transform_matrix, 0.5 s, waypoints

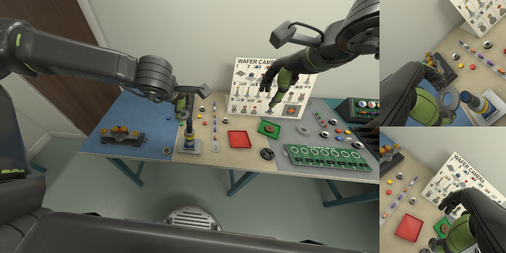R 431 -196 314, 0 0 -100, 100 0 0, 56, tips 15 11 125, 24 82 126, 6 82 125, -10 40 66, -21 39 59. L 431 67 218, 2 0 -100, -98 18 -2, 43, tips 15 -14 124, 24 -72 126, 6 -73 125, -10 -43 56, -22 -41 51. Base. Head 6 50. Camera 98 6 545, 63 6 -77, 10 -99 0
right matrix: -0.004 1.000 -0.002 0.431 1.000 0.004 0.005 -0.196 0.005 -0.002 -1.000 0.314; gripper: 0.056; thumb: 0.015 0.011 0.125; index: 0.024 0.082 0.126; middle: 0.006 0.082 0.125; ring: -0.010 0.040 0.066; little: -0.021 0.039 0.059
left matrix: -0.180 -0.984 0.019 0.431 -0.984 0.180 0.001 0.067 -0.004 -0.018 -1.000 0.218; gripper: 0.043; thumb: 0.015 -0.014 0.124; index: 0.024 -0.072 0.126; middle: 0.006 -0.073 0.125; ring: -0.010 -0.043 0.056; little: -0.022 -0.041 0.051
base: 0.000 0.000 0.000
head: 0.101 0.880

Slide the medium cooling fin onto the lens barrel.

right matrix: -0.005 1.000 -0.002 0.432 1.000 0.005 0.004 -0.196 0.004 -0.002 -1.000 0.314; index: 0.024 0.083 0.125
left matrix: -0.184 -0.983 -0.013 0.423 -0.974 0.184 -0.132 0.045 0.133 -0.011 -0.991 0.206; gripper: 0.028; thumb: 0.016 -0.030 0.122; index: 0.023 -0.064 0.124; middle: 0.006 -0.065 0.123; little: -0.021 -0.041 0.051
